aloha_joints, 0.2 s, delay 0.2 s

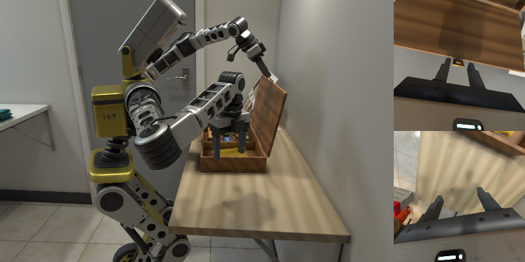R joints 115 96 -92 130 -76 109 -68, 271 -377 964, 0 0 -100, 97 24 0, 80. L joints 126 -3 -94 60 99 -78 47, 535 -100 1147, 55 -18 -82, 31 95 0, 40. Torso joints 322. Base. Camera -33 -1083 1311, 26 90 -34, 96 -28 -1
[2.191, -0.059, -1.645, 1.047, 1.720, -1.360, 0.829, 0.36, 2.015, 1.672, -1.601, 2.262, -1.335, 1.910, -1.186, 0.73, 0.322, 0.000, 0.000, 0.000]

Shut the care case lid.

[2.178, -0.054, -1.650, 1.061, 1.708, -1.348, 0.838, 0.36, 2.014, 1.672, -1.601, 2.262, -1.335, 1.911, -1.186, 0.73, 0.322, 0.000, 0.000, 0.000]
